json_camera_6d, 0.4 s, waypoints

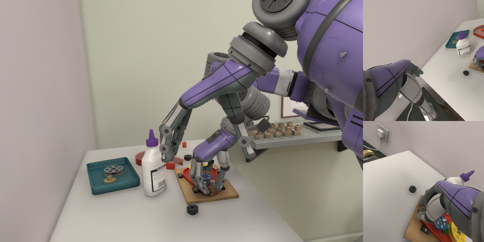R 72 158 731, 5 97 23, -98 9 -15, 16, tips 15 31 124, 24 62 125, 6 62 125, -10 40 66. L 42 45 458, 5 97 23, 98 0 -21, 96, tips 15 12 123, 21 -106 124, 4 -106 125, -13 -107 122. Base. Camera 1261, -5 -97 -23
{"right": {"position": [0.072, 0.158, 0.731], "rotation": [0.166, 0.223, -0.960, -0.985, 0.089, -0.150], "gripper": 0.016, "thumb": [0.015, 0.031, 0.124], "index": [0.024, 0.062, 0.125], "middle": [0.006, 0.062, 0.125], "ring": [-0.010, 0.040, 0.066]}, "left": {"position": [0.042, 0.045, 0.458], "rotation": [0.199, -0.239, 0.951, 0.979, -0.004, -0.205], "gripper": 0.096, "thumb": [0.015, 0.012, 0.123], "index": [0.021, -0.106, 0.124], "middle": [0.004, -0.106, 0.125], "ring": [-0.013, -0.107, 0.122]}, "base": [0.000, 0.000, 0.000]}

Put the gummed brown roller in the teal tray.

{"right": {"position": [0.071, 0.157, 0.731], "rotation": [0.166, 0.225, -0.960, -0.985, 0.085, -0.150], "gripper": 0.008, "thumb": [0.015, 0.031, 0.124], "index": [0.024, 0.053, 0.125], "middle": [0.006, 0.053, 0.126], "ring": [-0.010, 0.040, 0.066]}, "left": {"position": [0.043, 0.045, 0.459], "rotation": [0.199, -0.239, 0.951, 0.979, -0.004, -0.205], "gripper": 0.096, "thumb": [0.015, 0.012, 0.123], "index": [0.021, -0.106, 0.124], "middle": [0.004, -0.106, 0.125], "ring": [-0.013, -0.107, 0.122]}, "base": [0.000, 0.001, 0.000]}
